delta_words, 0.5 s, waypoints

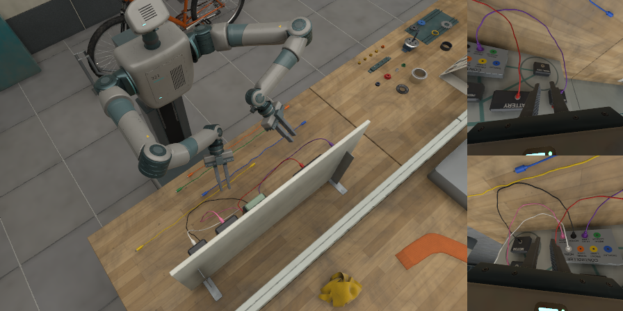R -75 1327 567, 18 71 -68, 96 1 26, 26. L 228 1208 758, 64 71 -30, 42 1 91, 26. Base. Camera 2341, -2 88 48, 100 3 0

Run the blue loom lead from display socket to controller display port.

R left 37 down 44 away 52 cw 37 L right 57 down 111 away 116 ccw 38 B500500500
